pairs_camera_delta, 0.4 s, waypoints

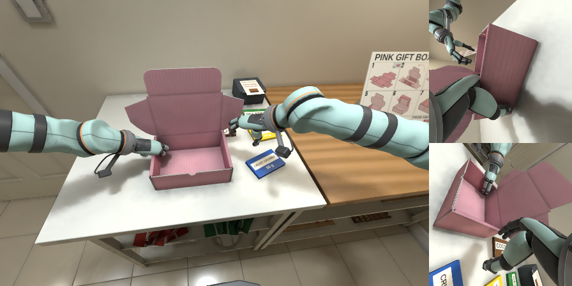R 86 -15 512, -2 47 88, -86 -45 22, 58, tips 13 4 104, 18 75 105, 3 75 105. L -177 33 560, 0 21 98, -100 7 -2, 5, tips 13 -28 104, 18 -45 105, 4 -45 104. Base. Head -8 38. Camera 1324, 2 -67 -74

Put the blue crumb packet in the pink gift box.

R: position x=+29 y=+19 z=+8 rotation rx=-8.0 ry=+8.9 rz=+13.3 grip=+12 thumb thumb_x=+0 thumb_y=-6 thumb_z=+0 index index_x=+0 index_y=+6 index_z=+0 middle middle_x=+0 middle_y=+6 middle_z=+0 | L: position x=+0 y=+0 z=+0 rotation rx=+0.3 ry=+0.1 rz=+0.0 grip=-5 thumb thumb_x=+1 thumb_y=-11 thumb_z=-4 index index_x=-1 index_y=+8 index_z=-3 middle middle_x=+0 middle_y=+3 middle_z=-1
